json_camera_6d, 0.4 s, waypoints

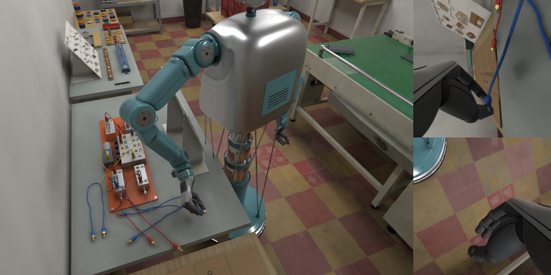R 503 35 1760, 59 79 18, -38 7 92, 25, tips 15 27 124, 21 67 125, 4 67 126. L -22 285 1078, 65 71 28, 27 -56 78, 2, tips 13 -34 125, 16 -58 126, 7 -44 67. Base. Camera 1795, 2 -75 -67
{"right": {"position": [0.503, 0.035, 1.760], "rotation": [-0.713, 0.610, -0.345, -0.383, 0.072, 0.921], "gripper": 0.025, "thumb": [0.015, 0.027, 0.124], "index": [0.021, 0.067, 0.125], "middle": [0.004, 0.067, 0.126]}, "left": {"position": [-0.022, 0.285, 1.078], "rotation": [-0.713, 0.431, 0.553, 0.271, -0.559, 0.784], "gripper": 0.002, "thumb": [0.013, -0.034, 0.125], "index": [0.016, -0.058, 0.126], "middle": [0.007, -0.044, 0.067]}, "base": [0.000, 0.000, 0.000]}

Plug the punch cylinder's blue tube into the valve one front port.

{"right": {"position": [0.503, 0.035, 1.760], "rotation": [-0.713, 0.610, -0.345, -0.383, 0.072, 0.921], "gripper": 0.025, "thumb": [0.015, 0.027, 0.124], "index": [0.021, 0.067, 0.125], "middle": [0.004, 0.067, 0.125]}, "left": {"position": [-0.021, 0.279, 1.072], "rotation": [-0.712, 0.433, 0.554, 0.270, -0.559, 0.784], "gripper": 0.000, "thumb": [0.014, -0.043, 0.123], "index": [0.017, -0.050, 0.124], "middle": [0.007, -0.044, 0.064]}, "base": [0.000, 0.000, 0.000]}
